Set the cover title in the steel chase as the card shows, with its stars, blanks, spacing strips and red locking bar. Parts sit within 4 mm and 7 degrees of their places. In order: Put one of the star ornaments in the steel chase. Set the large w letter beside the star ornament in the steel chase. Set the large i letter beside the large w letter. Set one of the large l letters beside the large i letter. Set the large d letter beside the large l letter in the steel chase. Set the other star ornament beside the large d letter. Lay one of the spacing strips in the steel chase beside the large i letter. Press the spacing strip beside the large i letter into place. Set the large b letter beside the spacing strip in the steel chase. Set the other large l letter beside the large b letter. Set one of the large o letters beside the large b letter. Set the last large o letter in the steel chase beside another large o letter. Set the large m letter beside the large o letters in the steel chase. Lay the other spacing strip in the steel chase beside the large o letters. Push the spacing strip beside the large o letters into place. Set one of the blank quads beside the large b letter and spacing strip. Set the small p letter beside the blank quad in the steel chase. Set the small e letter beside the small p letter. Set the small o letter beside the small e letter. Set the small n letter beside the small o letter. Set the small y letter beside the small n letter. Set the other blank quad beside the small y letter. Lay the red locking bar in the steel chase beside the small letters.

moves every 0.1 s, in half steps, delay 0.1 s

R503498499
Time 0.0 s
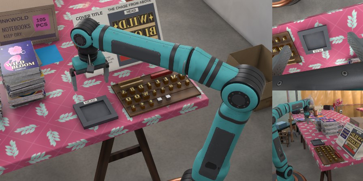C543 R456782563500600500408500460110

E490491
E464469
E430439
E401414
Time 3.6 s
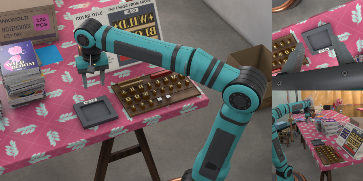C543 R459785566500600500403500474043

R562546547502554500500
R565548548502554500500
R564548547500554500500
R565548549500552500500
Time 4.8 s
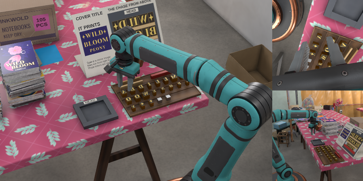C543 R487808589499600500417500556035

R561546546500554500500
R557542543500554500500
R549534536500554500500
R540528528501552498500
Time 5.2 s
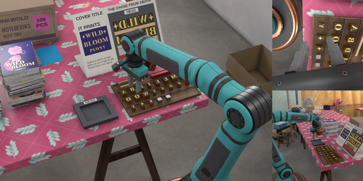C543 R497815596499600500436500577035

R526518519501542498500
R516510512501530498500
hold
hold
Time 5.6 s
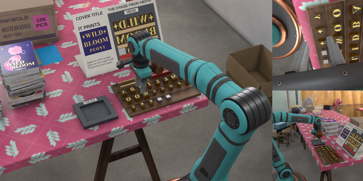C543 R502819600500600500457500590035

R503500499
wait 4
R502496496
hold
hold
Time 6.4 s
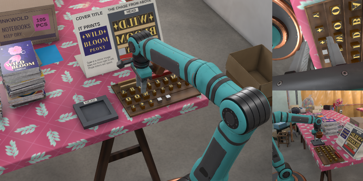C543 R502820600500600500459500591035

hold
hold
R501506498
R500516500
R501534503
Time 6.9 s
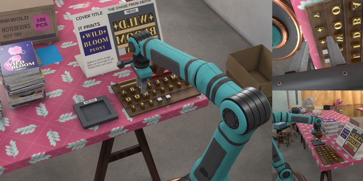C543 R503820600500600500459500591035

R501552503
R500568504
R500578504
R500576504
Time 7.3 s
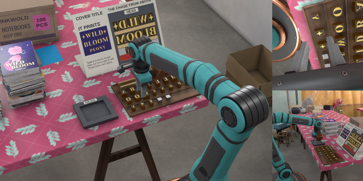C543 R502828601500600500459500591035

R501564503500498500500
R502546501
R502528501
R501516498
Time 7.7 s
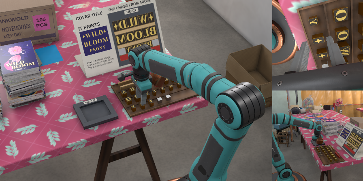C543 R502838602500600500459500591035

R500506500
hold
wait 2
R503510499
R503520499
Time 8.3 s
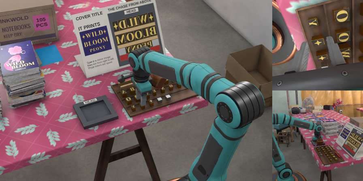C543 R502839602500600500458500591035

R503530499
R501532498
R501524498
R501514498
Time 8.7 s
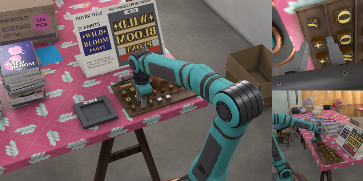C543 R503843602500600500458500591035

hold
hold
R501498498502502501486
hold
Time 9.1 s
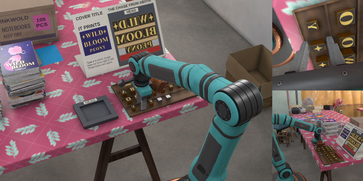C543 R503845602500600500458500591035

R501498498
R501498498500500500500
R501496498
R501488498500500500495
R501474498
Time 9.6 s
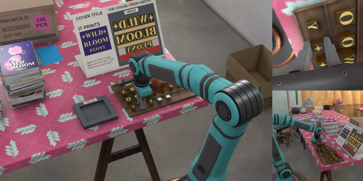C543 R503845602500600500459500591025

R501460498500500500500
R498452499
R487456501
R470466504
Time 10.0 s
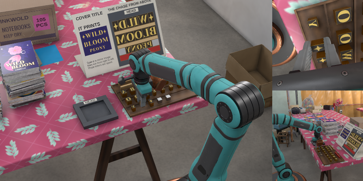C543 R503841602500600500459500591025

R444474508
R421480511
R400484512
R387488513
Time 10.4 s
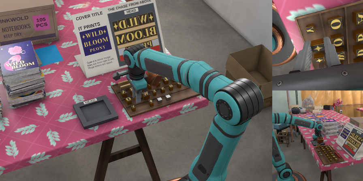C543 R496836603500600500459500591025

R382494515
R380498514
R383504516
R391508513
